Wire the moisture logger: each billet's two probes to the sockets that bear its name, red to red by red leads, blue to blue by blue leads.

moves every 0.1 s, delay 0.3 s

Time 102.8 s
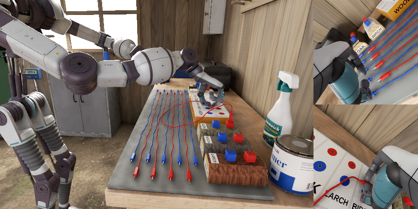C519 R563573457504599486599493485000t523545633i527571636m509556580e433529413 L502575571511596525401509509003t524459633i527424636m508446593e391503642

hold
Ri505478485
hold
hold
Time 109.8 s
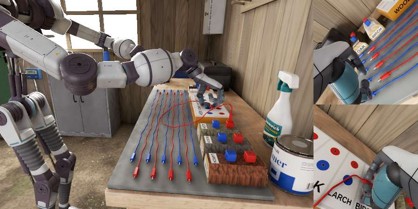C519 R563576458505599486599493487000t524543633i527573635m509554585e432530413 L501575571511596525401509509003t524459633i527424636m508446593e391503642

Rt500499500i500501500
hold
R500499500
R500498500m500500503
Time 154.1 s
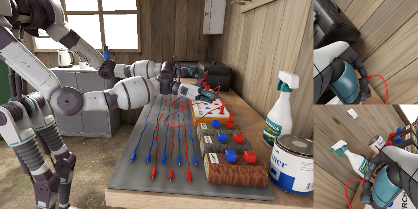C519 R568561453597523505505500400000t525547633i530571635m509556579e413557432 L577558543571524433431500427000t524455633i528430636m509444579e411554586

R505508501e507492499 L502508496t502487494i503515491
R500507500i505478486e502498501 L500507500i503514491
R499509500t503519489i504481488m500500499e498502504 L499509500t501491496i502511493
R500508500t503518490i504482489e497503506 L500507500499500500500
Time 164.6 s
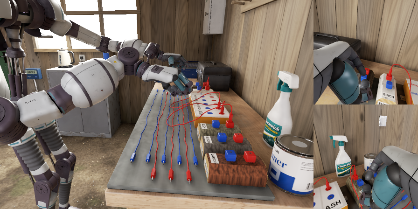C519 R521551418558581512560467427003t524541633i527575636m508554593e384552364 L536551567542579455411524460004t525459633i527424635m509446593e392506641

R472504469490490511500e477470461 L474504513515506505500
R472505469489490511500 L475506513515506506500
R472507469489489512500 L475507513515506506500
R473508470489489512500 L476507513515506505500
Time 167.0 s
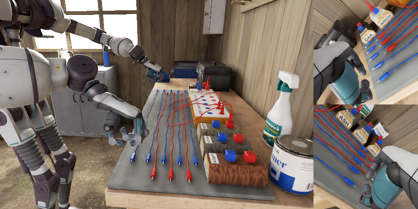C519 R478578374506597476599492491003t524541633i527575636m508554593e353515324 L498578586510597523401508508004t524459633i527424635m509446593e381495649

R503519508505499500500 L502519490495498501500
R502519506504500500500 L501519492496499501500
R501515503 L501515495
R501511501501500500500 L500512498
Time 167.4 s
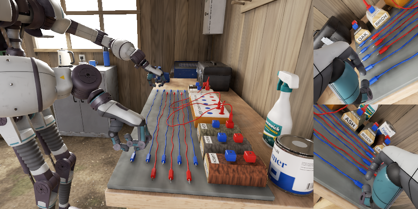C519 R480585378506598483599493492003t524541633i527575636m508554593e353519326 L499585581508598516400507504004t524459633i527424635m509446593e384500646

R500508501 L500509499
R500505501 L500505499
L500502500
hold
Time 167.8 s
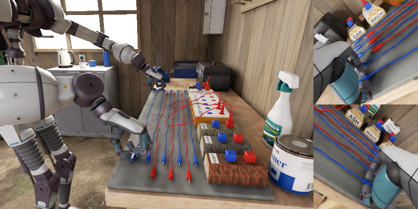C519 R481590379506599486599493491003t524541633i527575635m508554593e354522328 L499591580508599514400507504003t524459633i527425635m509446593e385503645

R500503500 L500502500
Ri499501500
Rt500502501i500499501 Lt499499500i500501500
Rt500505501i500496501 Lt500496500i501505500
hold
Rt500504500i500495500 Lt500496501
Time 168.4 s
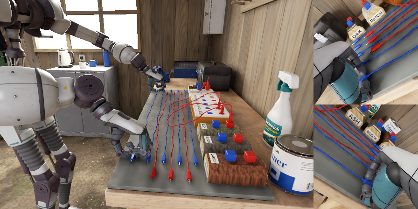C519 R481590379506599486599493491003t524542633i527575635m508554593e353522328 L499591580508599514400507504003t524459633i527424635m509446593e385503645

Rt500499499i500499499 Lt500501500i500499500
Rt501501498i501498498m500500498 Lt500499499i500501499m500500498
Rt501502498i501497498m500499496 Li500502499m500501496
Lt500498499
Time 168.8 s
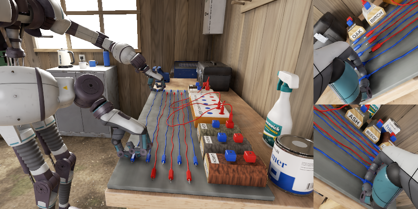C519 R481590379506599486599493491000t524545633i527573635m508554593e354522328 L499591580508599514400507504000t524456633i527427635m509446593e385503645

Ri500498500m500500496 Lm500500496
Rm500500496 Li500502500m500500496
Lm500500496
Rm500500496 Lm500500496
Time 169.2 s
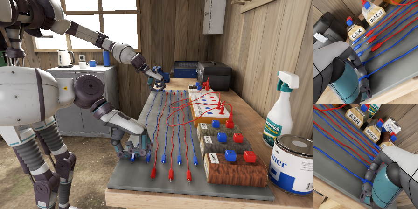C519 R481590379506599486599493491000t524545632i527572634m508554589e354522328 L499591580508599514400507504000t524456632i527428634m509447589e385503645

Rm500501499 Lm500499498
Rm500501501 Lm500499501
R499501500m500500503 L500500500m500499503
R499500500m500500503 L500499500i501503500m500500503
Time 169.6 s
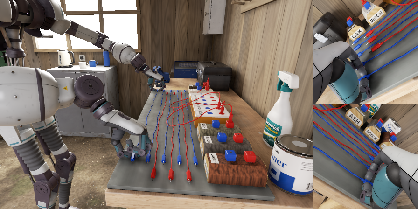C519 R481590379506599486599493491000t524545632i527572634m508554585e354522328 L499591580508599514400507504000t524456632i527428634m509446585e385503645

R500497500 L500496500m500500502
R500492501m500500502 L500491499t501498500m500500502
R501483502i500497499 L500484493t501497500i500503499
R502477502501500500500t500503499e503490496 L500479486499499500500t501496499i500503498
R507470503505503497500i501496499e502489495 L502473473495497498500t501495499i500504498
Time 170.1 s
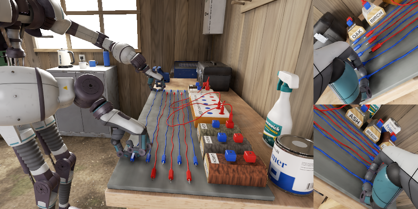C519 R481589379506599486599493491000t524545632i527572635m509554588e354521327 L499589579508599514400507504000t524456632i528429635m509446588e385502645

R511467504510506494500t501504499i501496498m500500499e500491496 L504470463491495496500t501495498i501505497m500500499
R515468504513507493500t501505499i501495498m500500497 L507471456488493495500t501494498i501506497m500500498
R517472504514507493500t501505498 L509475454487492494500m500500497e515511488
R518477505514508492500t501506498i501494497m500500497 L510480452486492494500t501493497i501507497m500500497e518515485
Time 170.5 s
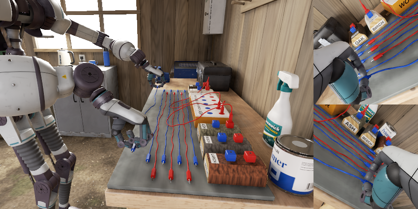C519 R483576381510599493599489486000t524546632i527571635m509554589e354517326 L500578568511599507401511499000t524455633i527429635m509446589e387502644

R519480504514508492500t501507497i501493496m500500497 L512482451486492494500e519520483
R519485504514508492500i501492496m500501497 L512487451486491494500t501492497i502508496e520525479
R521483504514508492500t501507497m500501497 L513485451486491493500t501492496i502509495e520526476
R522484504514507492500t501508497i502491496 L513487450486492493500t501491496e519528473
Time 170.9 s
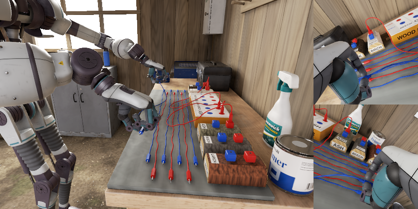C519 R491566383519598509595484474000t525546633i527571635m509554585e354518326 L504568550518598491402517486000t524454633i527429635m509445585e395509638

R522489504514508492500t501509496i502491495m500500498 L513491450486492493500i502510495e520532469
R522490504514508491500i502490495 L514492449486491493500t501490495i502511494e520533466
R522491504514508491500t501510495 L515493449486491493500e519534462
R523491503514508492500i502489494m500500499 L517493449485491492500e517535458
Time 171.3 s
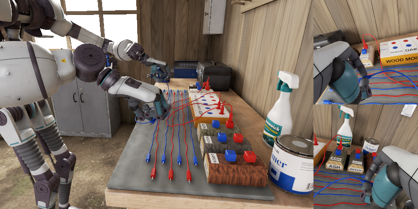C519 R502558386534590529588480458000t525546633i527571635m509555582e356523329 L511562524532591472408522467000t525454633i528430636m509445585e404521626

R523494504513508492500 L516496449485491493500t501489495i501512493m500500499e515536455
R523496504513508491500t501511494i502488493m500501499 L516498450485491493500e513536452
R523496504514508491500t501512494 L517498450485491492500t502488494i502513492e511534449
R523498504514508492500 L518501451485490492500e508533447
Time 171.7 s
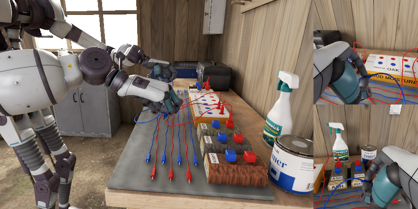C519 R511554388546579541582481445000t525546633i527571636m509555581e359533335 L518559505543581460415522453000t525454633i528430636m509445585e412535609

R524499504514508492500i503487492m500499501 L518502453484490492500t502487493i503514492m500500499e506531445
R524502503514509492500t502513493m500499502 L518504455484491492500e503529446
R523504503514509491500t502514493i503486492 L518507458485491492500t502486493i503515491e500526445
R522506503513508491500i502485491 L519509462485490492500e498523446
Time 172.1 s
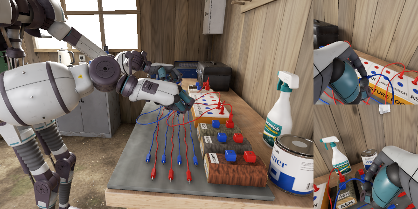C519 R523551390561561550571486431000t524546633i527571636m509556580e363545346 L528557480559562449426517435000t525454633i527430636m509445584e416549586

R522507502513508492500 L519510467485490492500t501484492i502516490m500500499e497519448
R520511502513508493500t502515492i502484490 L517514474486491493500e495516455
R517512502511507493500 L516514482487492494500e495513463
R512510501508506494500 L512512490491494495500t502483491i502517489m500499499e496508474
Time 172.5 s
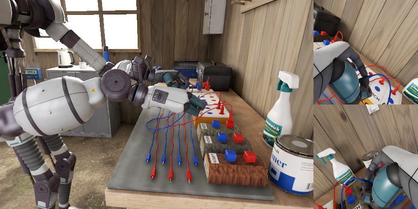C519 R532552391572545553563492422000t525547633i528571636m509555582e367559362 L536558465571545446436510424000t525454633i529430636m509445583e416559563

R507509501505504497500t502516491i504483489m500500499 L506510496494496497500
R503503501502502498500t502517491 Lt502482490i502518488m500499498
Rt501513493i503486491m500501498 L500502500t502486492i503515490m500500497
Rt501509495i502489494m500501497 Lt502490495i503512493m500500497
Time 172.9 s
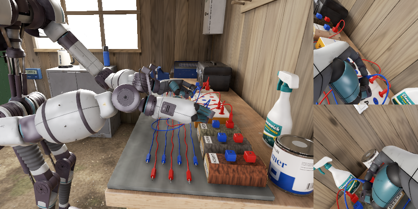C519 R539556391580530552555500416000t525547633i527571635m509555582e370567375 L542563458580530448445501417000t524454633i527430636m509445582e415562551

Ri502490494 Lt501491495i500511493
hold
Rt501509496
L500500501
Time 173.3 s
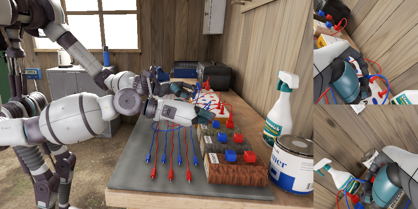C519 R539557392580529552554500416000t525547633i527571636m509556579e370568376 L542563458580529448445500416000t524454633i532431635m509445579e414563551

L501499502
hold
L500500500
hold
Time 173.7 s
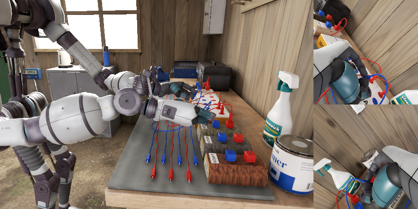C519 R539557392580529552554500416000t525546633i527571636m509556578e370568376 L542563458580529448445500416000t524454633i528430636m509444579e414563551

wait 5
R503499503 L503499497
R506498507 L507499492
R512498514501500499500 L512498486499500499500
R516500519 L516499481
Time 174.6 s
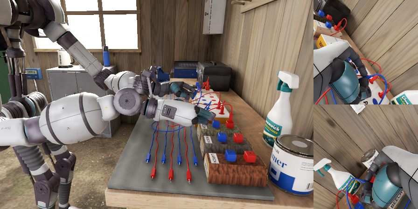C519 R540557392580529552554500416000t524546633i527571636m509556578e370568377 L543563458580529448445500416000t524454633i528430636m509444579e415562551

R519500523501500498500 L520499477499500498500e514490474
R521500524502500498500 L522498476498500497500t503489495e515488472
R521504524502500497500 L521502476498500497500t504486494i502514492e512488470
R520505523502500496500 L520505476498500497500t504484492i503516490e510489469
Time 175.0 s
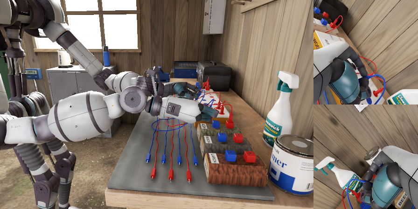C519 R546556400581527552554500416000t524546633i527571636m509556578e376569384 L550562450581527447445500416000t524454633i528430636m509444579e419560542

R517510519503501496500t501510495i502489493 L517509480497500496500t504482490i503518488e507491472
R513514514504501495500t501509496i502490494 L513514485496500496500t504480489i504520487e504494477
R507512508t501510495i502489493 L508513492498499497500t504478487i505521485e502497486
R503509502t501509496i502490494 L503508497e501498493
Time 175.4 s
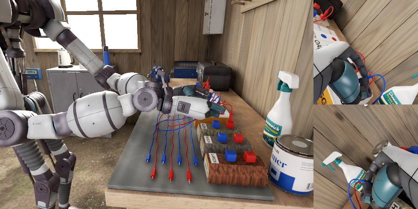C519 R554557409582522553555500416000t524546633i527571635m509556578e384571397 L558563441582522446445501416000t525454633i527430636m509444579e424555529

R500507500 L500507500t504480488i505520486
R499506500 L499507500t503484491i503517489m500499499
R499508500 L499509500t503488494i503513492m500499498
R500506500 L500506500t502490496i502510494
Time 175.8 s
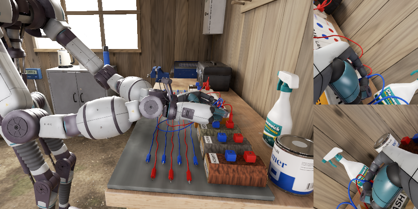C519 R557562411583517553554500416000t524546633i527571635m509556578e385572402 L561568438583518447446500416000t525454633i527430636m509444579e424554525

Rt501510495i503489493 Lt502489495i500512493
Rt500509496i502490494 Lt502487493i501514491m500500501
Rt500511494i502488492 Lt503485492i502516490
Rt501513493i502486491 Lt503482490i503518488
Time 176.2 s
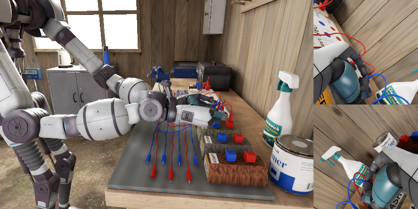C519 R557564412583517553554500416000t525546633i527571635m509556578e384572403 L561570438583518447446500416000t525454633i529430636m509444577e424554524

Rt501516492i503484490 Lt503480489i502520486
Rt502518490i504482488 Lt503478488i503521485
R501501499t502520489i502480487 Li505521485
Rt502520488i502479486
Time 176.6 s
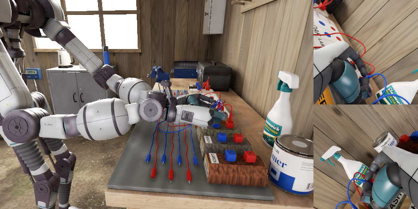C519 R557564412583518553554500416000t525546633i528571635m509556578e384573403 L561570438583518447446500416000t525454633i528430636m509444578e424554524

R502501500 L501502501
R504500499i505478485 L500504502
R505500499 L498504502
R506500500t503520489i505479486 L497504502
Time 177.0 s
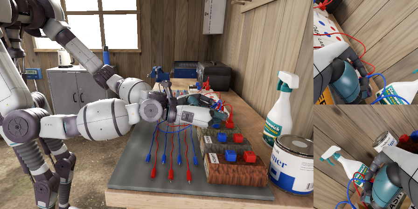C519 R557564412583517553554500416000t524547633i527571636m509556578e385572403 L561570438583518447446500416000t526454634i527430636m509443578e424554524

R505500500 L495504501
R503501500t503521488i505479485 L496501500
R501503500 L495502500
R498503500 L494502500
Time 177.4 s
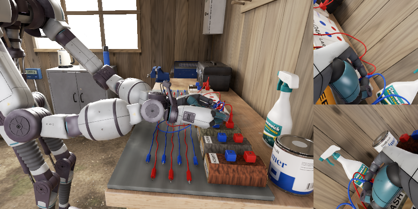C519 R558565412583518553554501416000t525547633i527570636m509556578e386572403 L560571438583518447446500416000t526454634i527430636m509443578e423555525

R496503501 L493503501
R496503501 L493503502
R496501501
R495502500
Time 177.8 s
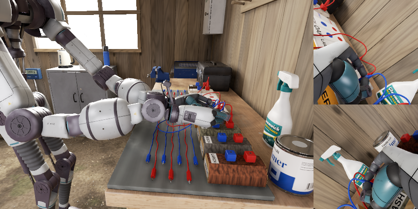C519 R558565412583518553554500416000t525547633i527571636m509556578e385572403 L558571438583517446446501416000t525453634i527429637m509443578e422556526

R495502500 Lt503480488i505523483
R494502499
hold
hold
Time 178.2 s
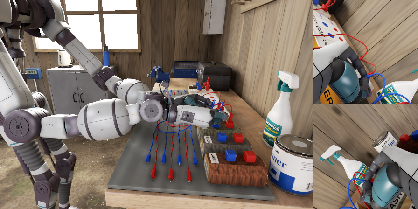C519 R557565412583517553554500416000t525547633i527571636m509556578e384573403 L557571438583517446445501416000t525453633i527429637m509443578e422556526

hold
Rt502519489i505478483
hold
R498502499
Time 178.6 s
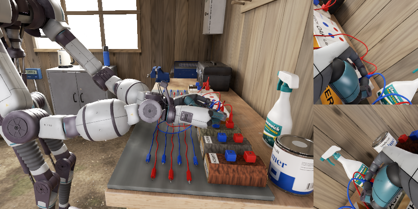C519 R556565412583517553554500416000t524547633i527571636m509556578e383573403 L557571438583517446445500416000t525453633i528429637m509443578e422556526

R497502498 L498502502501500503500i505523482
R496502496499500501500 L497501503503500505500
R495503495499500502500 L496502504504500506500
R495503494 L496503504504500506500
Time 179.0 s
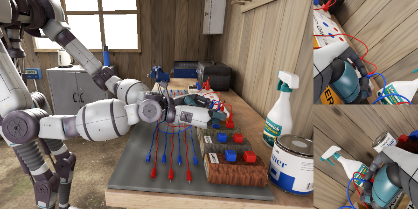C519 R556565412583517553554500416000t524547633i528571636m509556578e383573403 L557571438582519446445500416000t525453633i528429637m509443578e422557526

R495504494499500502500 L496503504504500506500
R495504494 L495504504504500506500
L496504504503500506500
R496502496 L496504503503500505500
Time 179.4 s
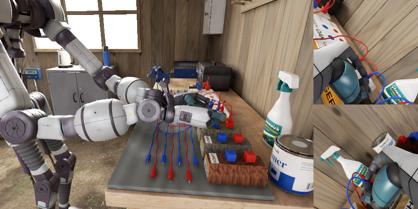C519 R555565410582519553554500416000t524547633i528571636m509556578e382573401 L557571439580527447445500416000t525454634i527429637m509443578e422556527

R497501496499500501500
hold
hold
hold
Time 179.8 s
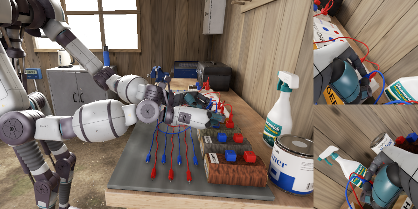C519 R554566410582520553554500416000t524546634i528571636m509556578e382573399 L556571440579533448445500416000t526454634i527429637m509443578e422556528

hold
Rt503521487
hold
hold
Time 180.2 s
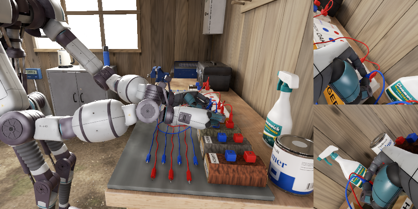C519 R554566410582520553554500416000t524546634i528571636m509556578e382573399 L556572440579534448445500416000t526454634i527429637m509443578e422556528

R497502498 L496504501
R496504498 L496506501
R496505498 L496508501e499501502
R496507498 L497508501e500500502
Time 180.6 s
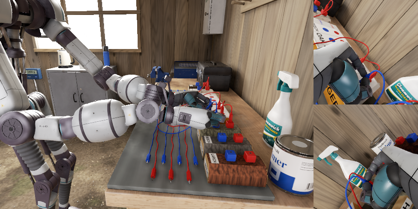C519 R554566410582520553554500416000t525546634i528571636m509556578e382573399 L556572440579534448445500416000t526454634i527429637m509443578e422556528

R496508498 L497510501
R497510498 L497512501t500479487i506524481
R498511498 L498513500t500477485i505522484
R499511498t502522486i504479486 L499513499
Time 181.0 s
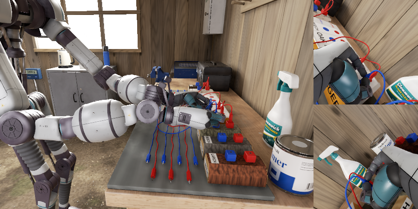C519 R554566410582520553554500416000t525546634i528571636m509556578e381573400 L556573440579533448445500416000t527454634i527429637m509443578e422555528

R500511498 L499514499
R500511499 L499514500
R500510499 L499514500
hold
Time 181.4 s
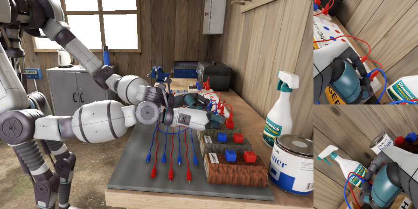C519 R554567409582520553555499416000t528546634i527571636m509556578e382573400 L557574440579534448445501416000t529454634i527429637m509443578e422555527

hold
hold
hold
R500503498 L500507500
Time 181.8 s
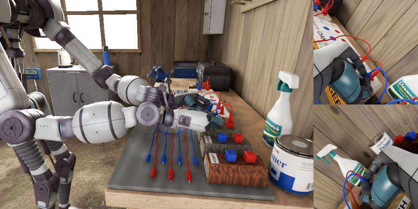C519 R554568409582520553554499416000t529547634i527571637m509556578e382573400 L557574440579535449445501416000t529454634i527429637m508444578e423555527

R501501498e499499496 L500502500
Re499499496 L500501501
hold
hold
